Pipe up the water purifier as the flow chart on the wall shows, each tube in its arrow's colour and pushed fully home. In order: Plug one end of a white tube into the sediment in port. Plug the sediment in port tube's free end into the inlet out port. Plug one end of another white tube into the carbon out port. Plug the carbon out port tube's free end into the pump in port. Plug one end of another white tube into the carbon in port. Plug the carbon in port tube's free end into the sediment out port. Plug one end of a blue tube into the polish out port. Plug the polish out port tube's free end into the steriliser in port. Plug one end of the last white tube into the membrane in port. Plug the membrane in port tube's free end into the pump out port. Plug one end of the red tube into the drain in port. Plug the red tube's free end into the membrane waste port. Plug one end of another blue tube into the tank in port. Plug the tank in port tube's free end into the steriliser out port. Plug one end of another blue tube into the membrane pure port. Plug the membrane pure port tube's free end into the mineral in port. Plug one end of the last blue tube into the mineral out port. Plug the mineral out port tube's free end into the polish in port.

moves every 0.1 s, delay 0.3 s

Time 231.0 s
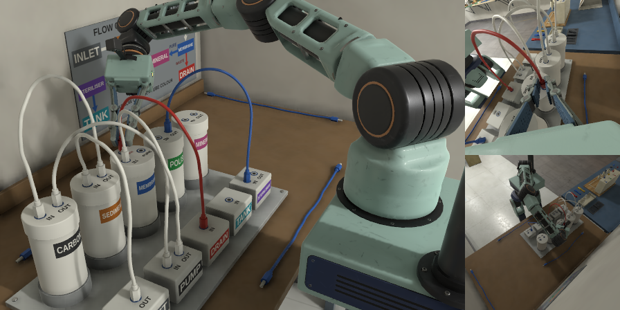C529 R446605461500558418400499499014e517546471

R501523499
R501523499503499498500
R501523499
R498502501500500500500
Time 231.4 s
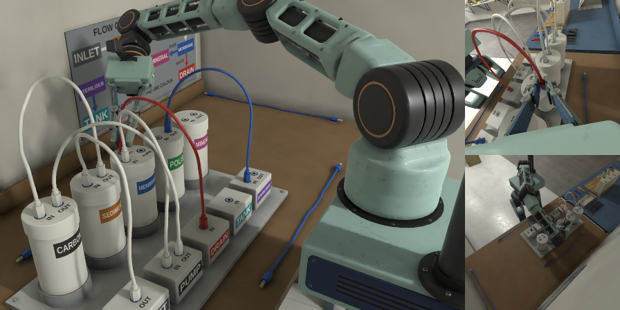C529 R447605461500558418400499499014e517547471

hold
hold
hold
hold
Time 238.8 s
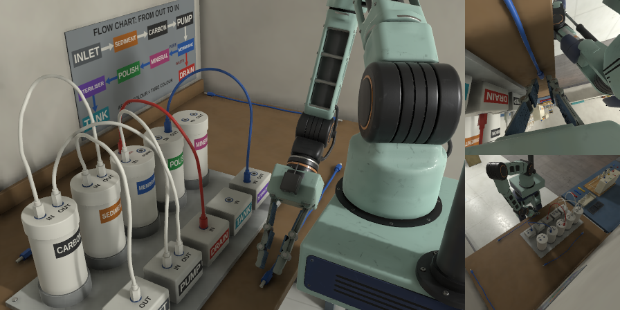C529 R521652422467568435589500454022e561519473

R500504500
hold
R500503500501500500490
R500503500501500500490
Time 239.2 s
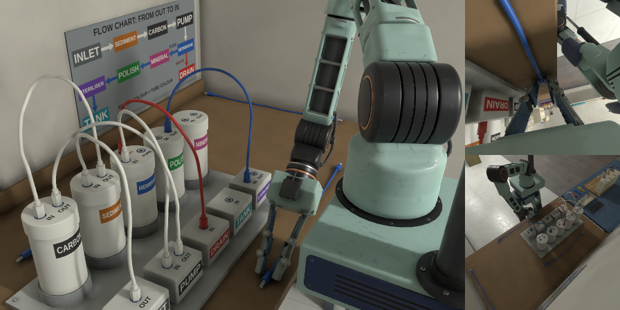C529 R521656422467569436589500454022e561522474

R500503500500500500490
R499503501500501500484
hold
hold
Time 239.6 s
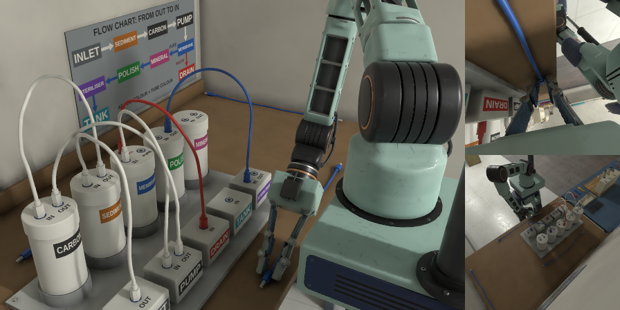C529 R522656422467569436589500454015e561522474

hold
hold
hold
hold
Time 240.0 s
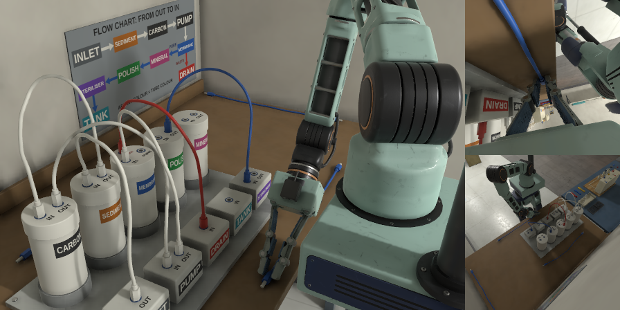C529 R522656422466569436589500454014e561523475

R499493502502498499500
R499482502503496499500
R501473503504490499500
R503469509505483498500
R502467517505476498500
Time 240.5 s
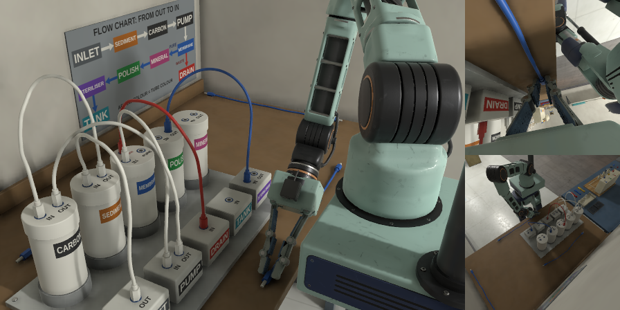C529 R522655422467570436589500454014e561521474

R501467524505471498500
R497469530506469498500
R493471534508467499500
R488473533509467501500
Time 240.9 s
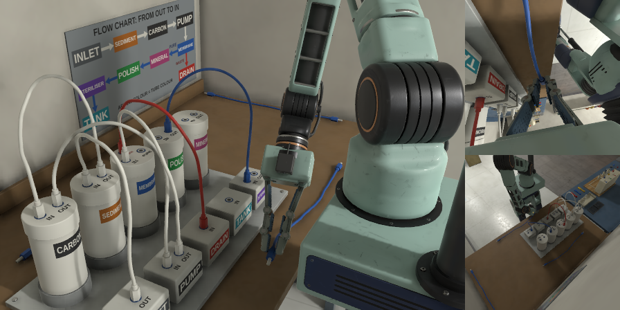C529 R522642426484575436597501477014e549504462

R485475533510467503500e486484474
R482478532512468504500e492484476
R480479531513469507500e495483474
R479482528513470509500e500482473
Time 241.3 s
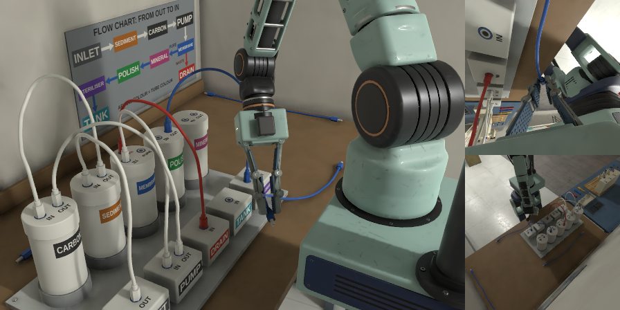C529 R519629439514582445597500524014e536493449

R480484526513470512500
R481487522513471514500
R482489520512472516500
R484493516510474518500
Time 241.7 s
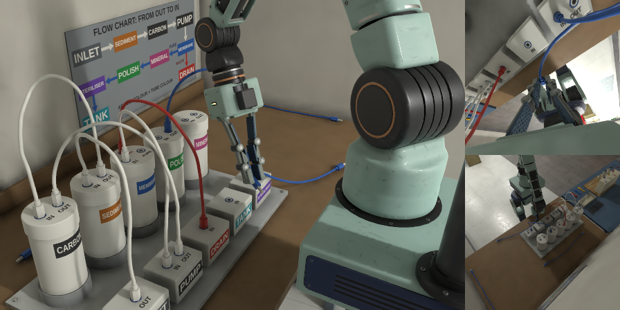C529 R512620451525591468579500561014e534486438

R487496514508476519500
R491499510506479518500
R493500507505482517500
R495502506503484516500
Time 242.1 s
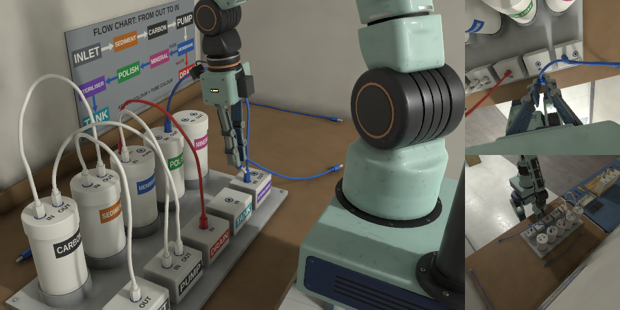C529 R504615461510599496542499591014e541479428

R497503504502485515500
R498505503501486515500
R499506502500486516500
R501507500499486517500
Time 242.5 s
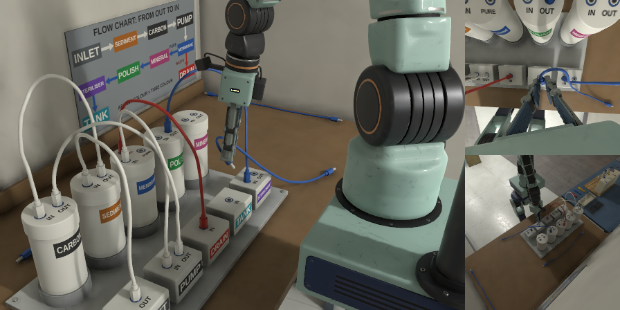C529 R500615464487599504518499598014e551477426

R502509500499485519500
R504510498498485520500
R506512497497486519500
R508514495497490517500
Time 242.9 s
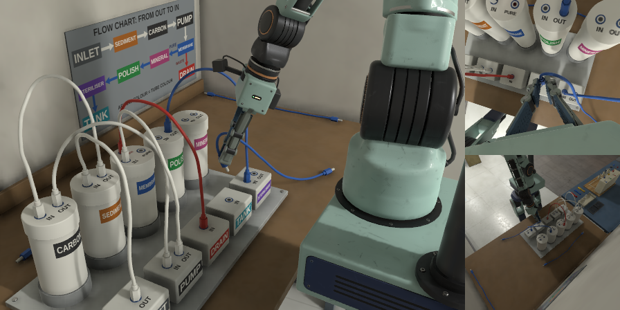C529 R500618465462593498494500600014e569482438

R509515494497494515500
R506517494498498509500
R503517497
R500513499
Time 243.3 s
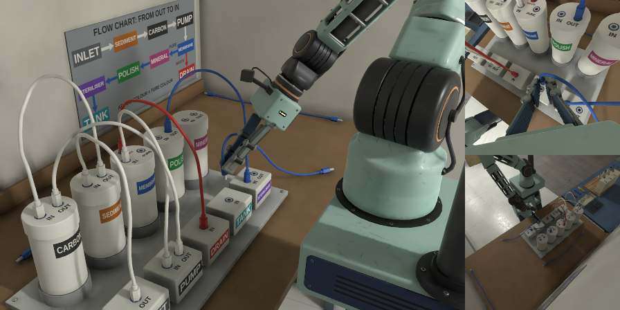C529 R502623464440579485474499597014e599504451

R500506500
hold
hold
R500501500
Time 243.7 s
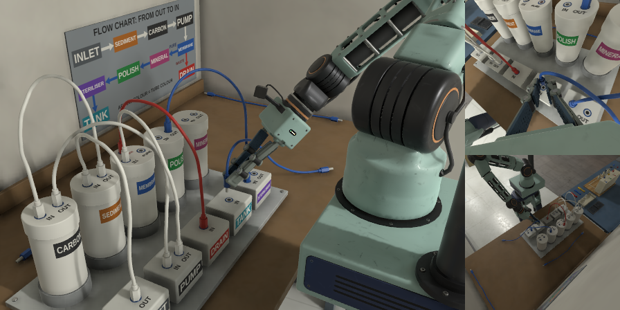C529 R504630462434573482473499596014e608516454

hold
hold
hold
hold
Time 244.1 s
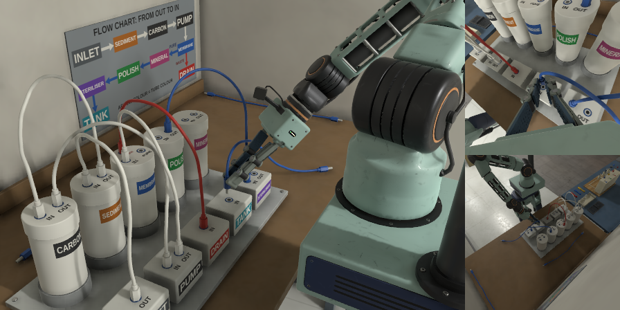C529 R504630462434573483473499596014e608516455

hold
hold
hold
hold
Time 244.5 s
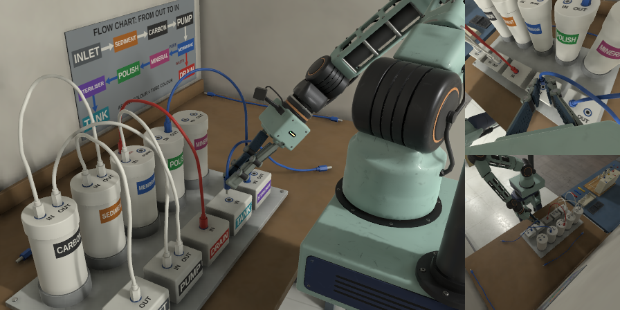C529 R504630462434573483473499596014e608516455

hold
hold
hold
hold
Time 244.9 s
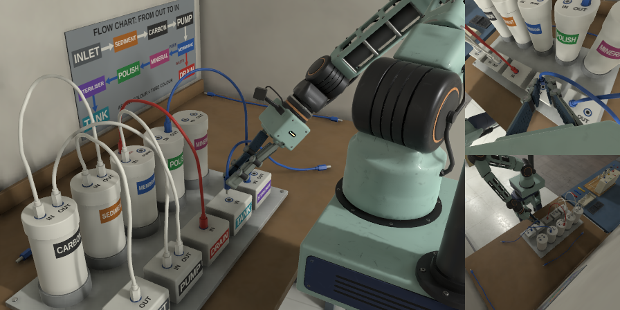C529 R504630462434573483473499596014e608516455

hold
hold
hold
hold
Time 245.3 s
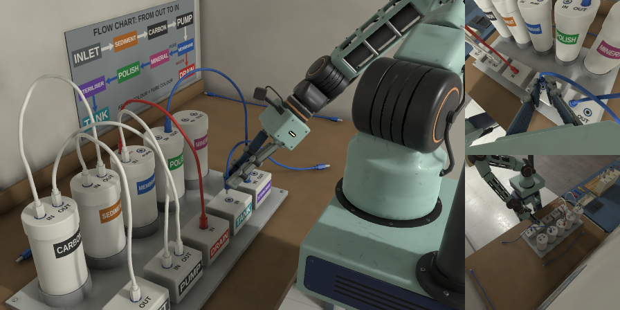C529 R504630462434573483473499596014e608516455

hold
hold
hold
hold
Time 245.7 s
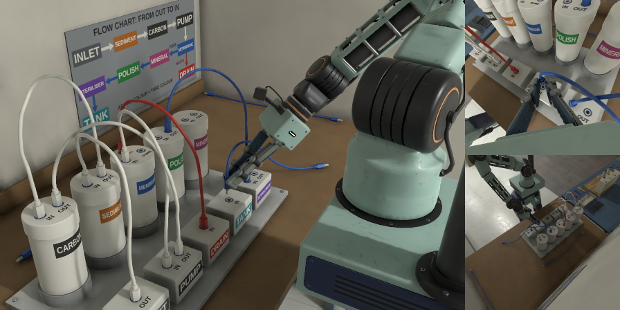C529 R504630462434573483473499596014e608516455

hold
hold
hold
hold
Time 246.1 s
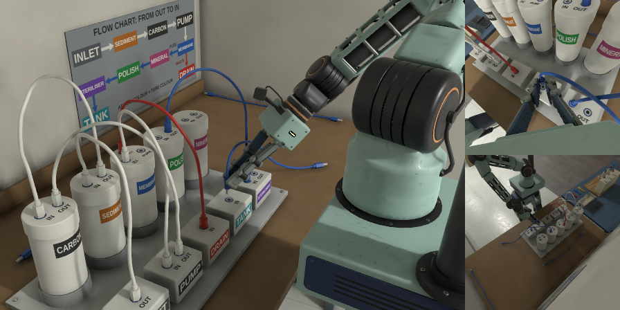C529 R504630462434573483473499596014e608516455

hold
hold
hold
hold
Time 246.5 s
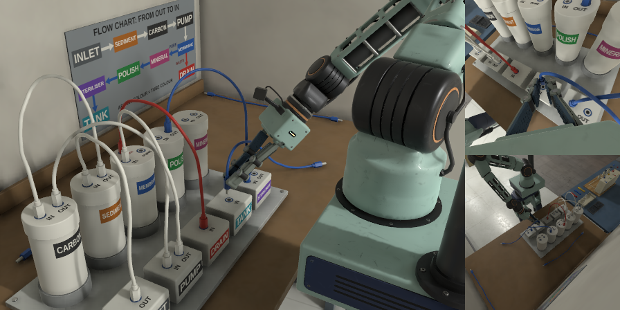C529 R504630462434573483473499596014e608516455

hold
hold
hold
hold
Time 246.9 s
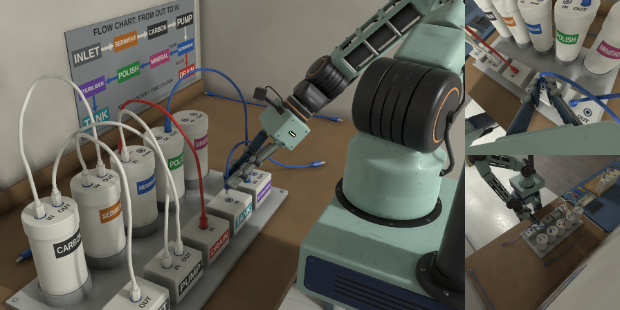C529 R504630462434573483473499596014e608516455

hold
hold
hold
hold
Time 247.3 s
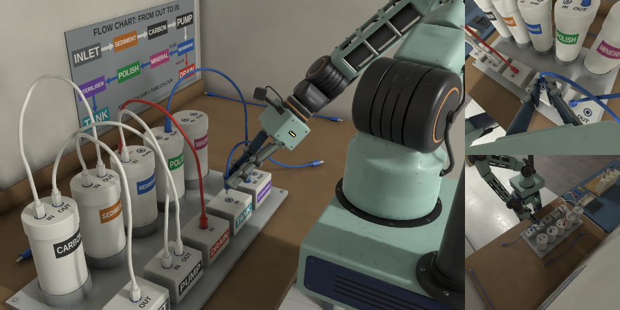C529 R504630462434573483473499596014e608516455

hold
hold
hold
hold
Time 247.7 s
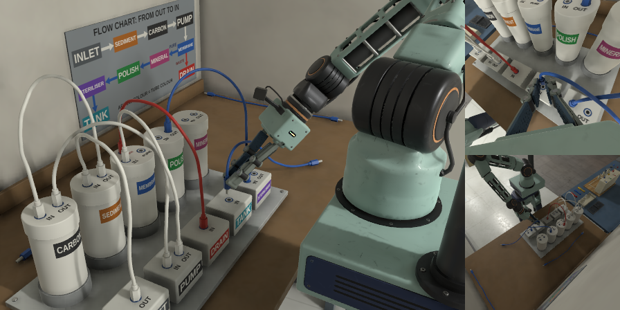C529 R504630462434573483473499596014e608516455

hold
hold
hold
hold
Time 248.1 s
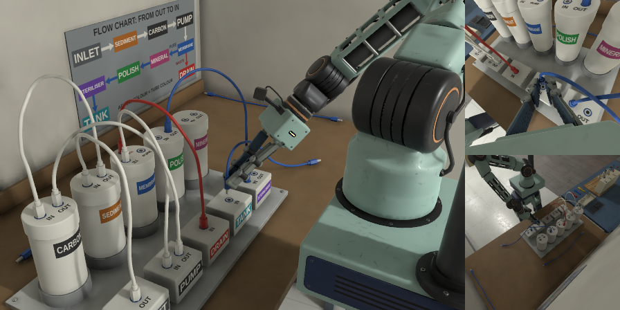C529 R504630462434573483473499596014e608516455

hold
hold
hold
hold
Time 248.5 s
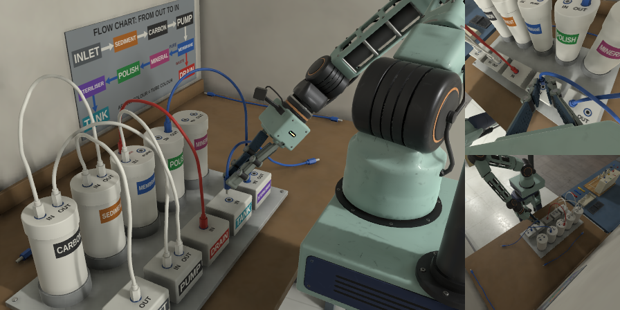C529 R504630462434573483473499596014e608516455

hold
hold
hold
hold
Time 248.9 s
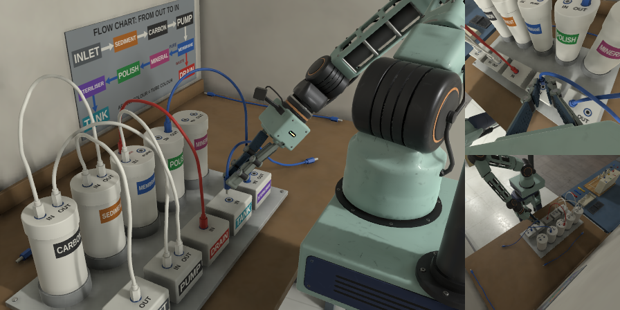C529 R504630462434573483473499596014e608516455

hold
hold
hold
hold
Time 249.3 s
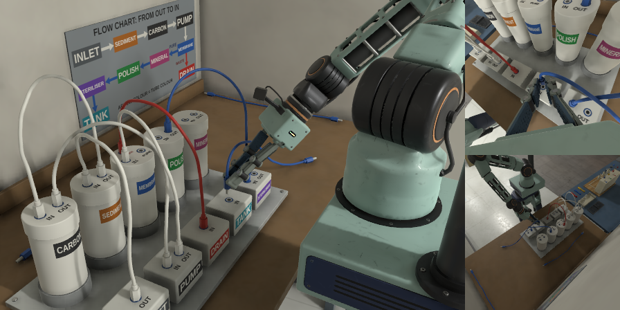C529 R504630462434573483473499596014e608516455

hold
hold
hold
hold
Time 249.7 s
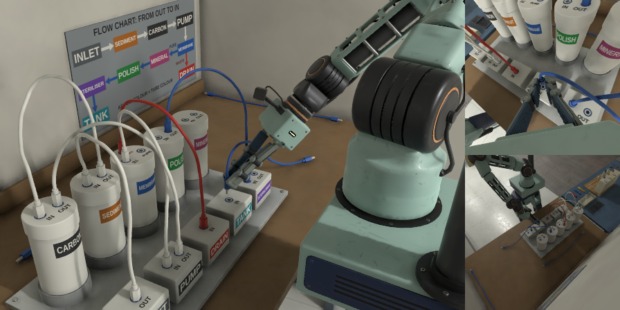C529 R504630462434573483473499596014e608516455

hold
hold
hold
hold
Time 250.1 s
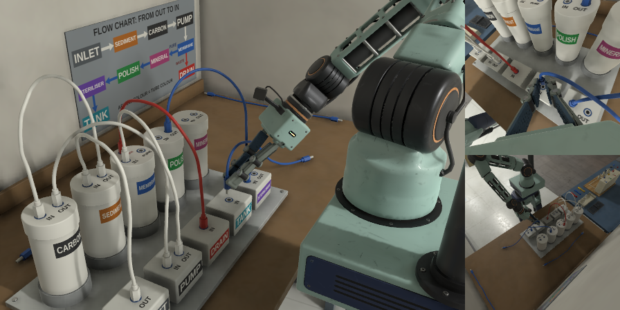C529 R504630462434573483473499596014e608516455

hold
hold
hold
hold
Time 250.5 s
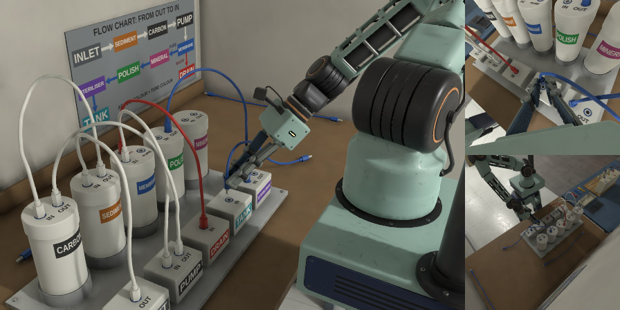C529 R504630462434573483473499596014e608516455

hold
hold
hold
hold
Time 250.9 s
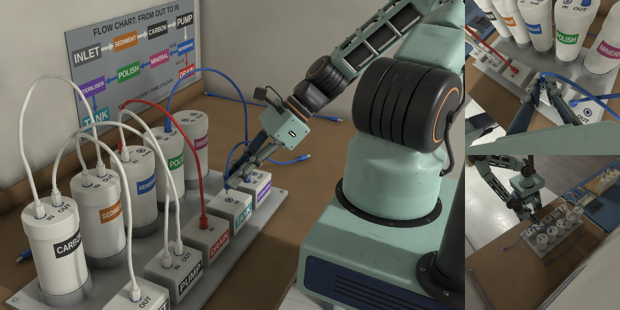C529 R504630462434573483473499596014e608516455

hold
hold
hold
hold
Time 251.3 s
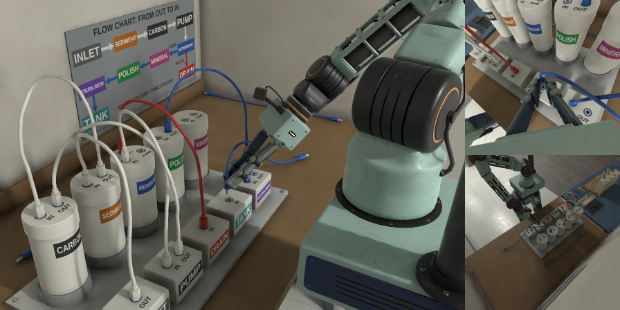C529 R504630462434573483473499596014e608516455

hold
R501501499
R501503499
R501504499499500500500
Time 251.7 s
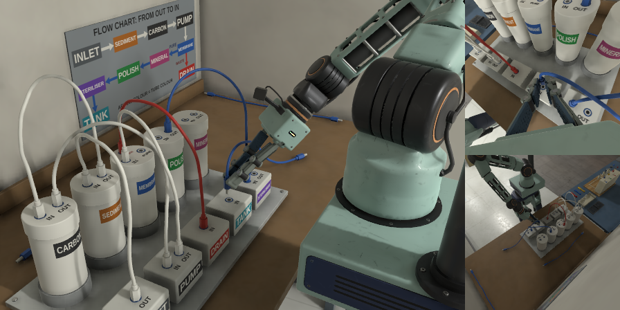C529 R504630462434573483473499596014e608516455

R501504499
R502504498
R501504498
R501505499499500500500
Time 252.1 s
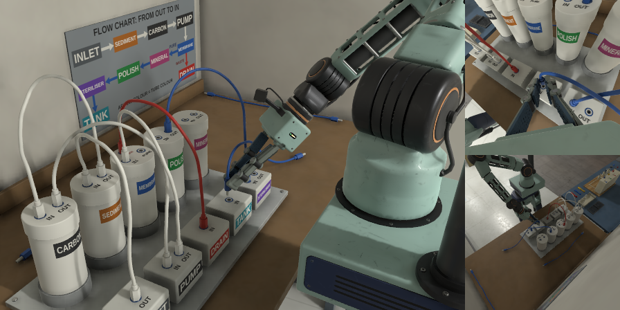C529 R504631462434573482473499596014e608517455

R500505500
R500505500
R500505500
R500506500
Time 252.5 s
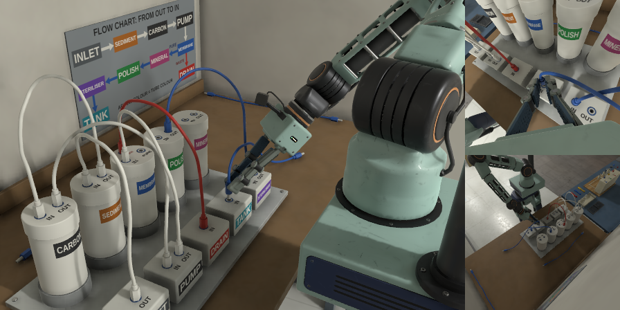C529 R505633461434573482473500596014e608518456

R500506500
R500507500
R500507500
R500507499
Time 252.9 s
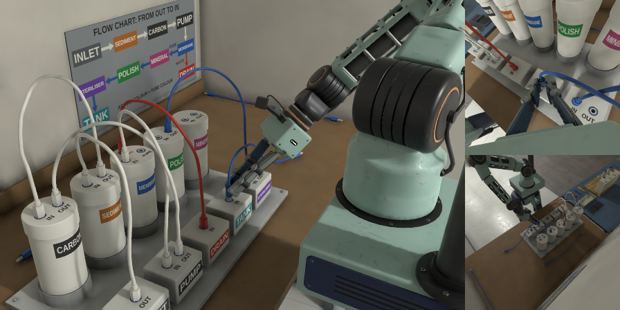C529 R505635462434573481473500596014e609520457

R500509499500500498500
R500510499500500497500
R501511499500499496500
R501512499
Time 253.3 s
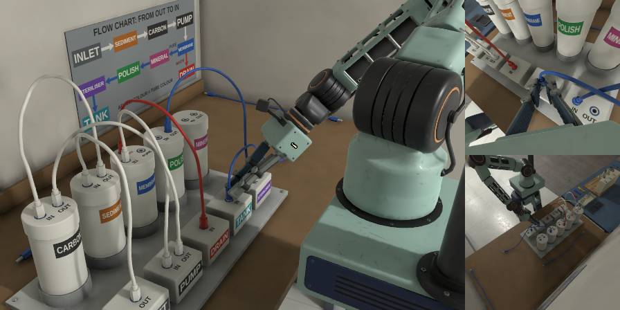C529 R505636461433572481473500596014e609522458

R502513498500500496500
R502515498
R499501501500500500500
hold
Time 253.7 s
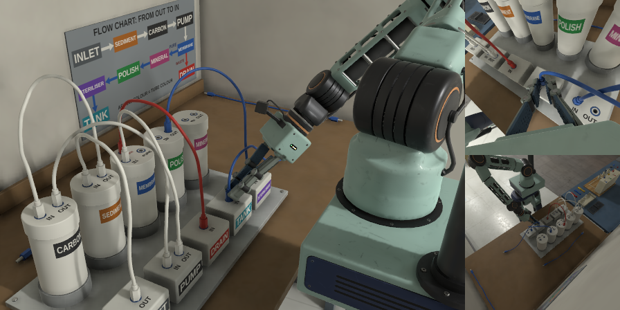C529 R505637461434573481472500596014e608522458

hold
hold
hold
hold
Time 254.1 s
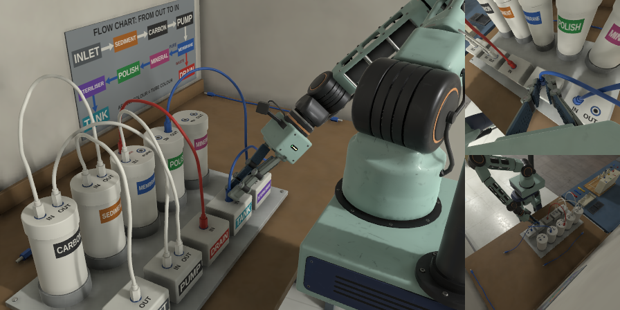C529 R505637461434572481472500596014e609523458

R500500500
R500499499
hold
hold
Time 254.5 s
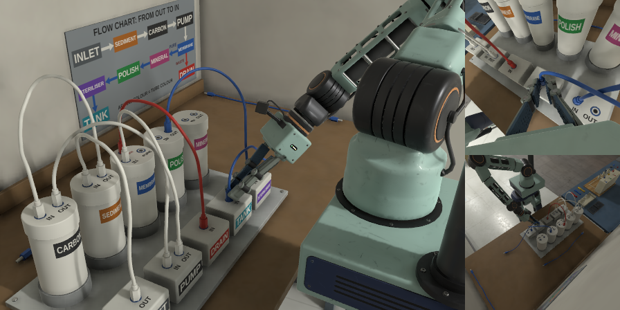C529 R505637461434573481472500596014e609523458

hold
hold
hold
hold
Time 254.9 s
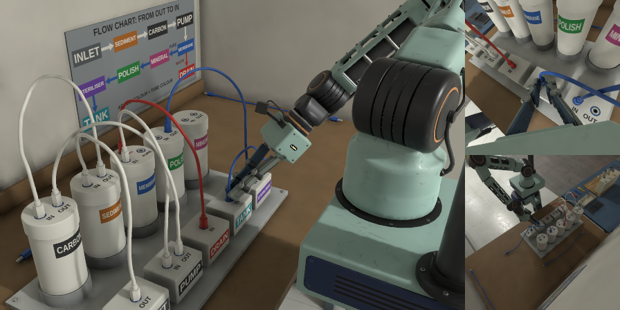C529 R505637461434573482473500596014e609522458

hold
hold
hold
hold
